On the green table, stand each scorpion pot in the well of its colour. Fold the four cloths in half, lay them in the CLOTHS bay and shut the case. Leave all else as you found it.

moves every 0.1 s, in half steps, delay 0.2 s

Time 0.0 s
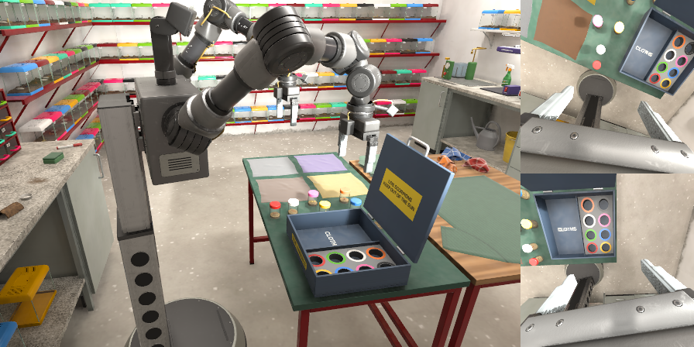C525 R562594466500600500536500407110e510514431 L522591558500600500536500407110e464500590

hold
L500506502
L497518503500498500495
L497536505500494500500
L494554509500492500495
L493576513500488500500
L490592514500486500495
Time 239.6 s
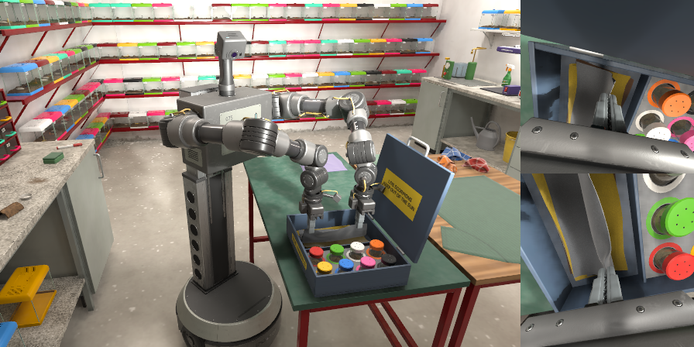C525 R544683514500600500518500402002e497584488 L590683522500600500518500402002e587585577

R503516486 L501516486
R501514488e503506503 L503514488
R500512490 L502514490
R502510492 L500512492
R501508496
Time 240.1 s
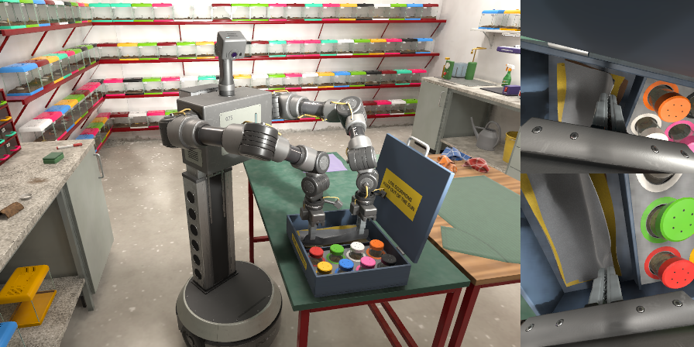C525 R545687511500600500518500402002e498586487 L591687519500600500518500402002e584589574

L500502498
hold
hold
hold
R500500500500500500512 L500500500500500500513
hold
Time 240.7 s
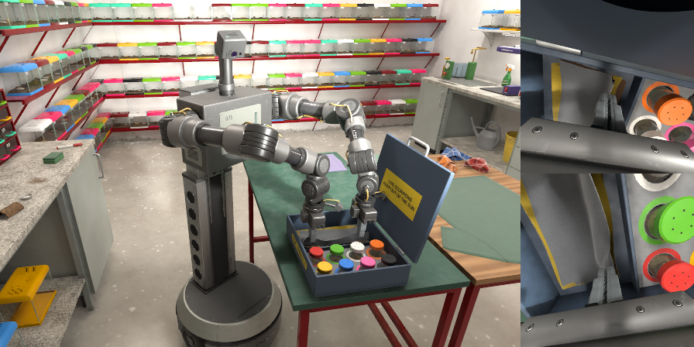C525 R545688510500600500518500402002e498587487 L591689518500600500518500402002e584590573

hold
hold
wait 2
R500500498 L500498498
R501500494 L501498494
R501500488 L500500490
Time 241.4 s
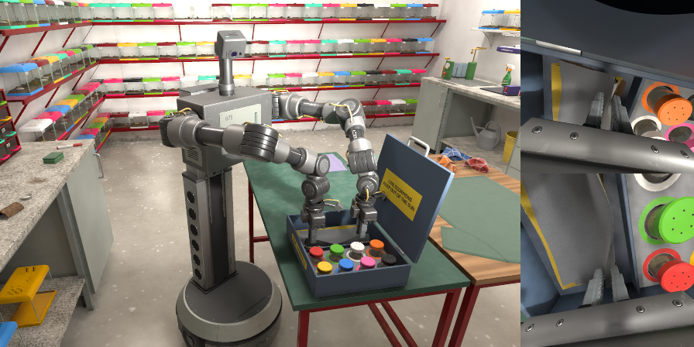C525 R545689510500600500518500402014e498587487 L591689518500600500518500402015e584590573

R502500484 L501500486
R502498482 L502500482
R502498482 L502500482
R504500484 L502500484
R503500488 L503500486
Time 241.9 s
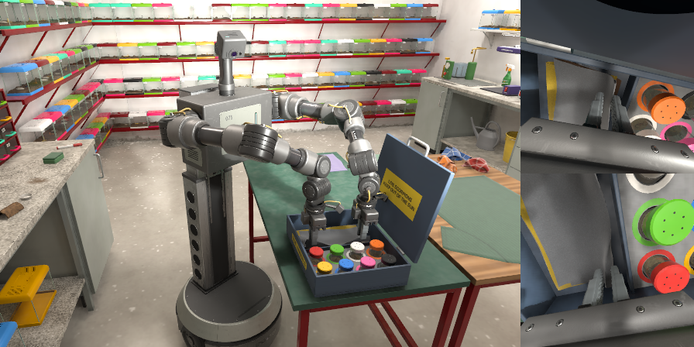C525 R546688507500600500518500402014e497587486 L591688515500600500518500402015e581591570

R502498492 L502498492
R501492496 L501494496
R500486498 L500486498
R500478500 L500478500
R500468500 L500468502
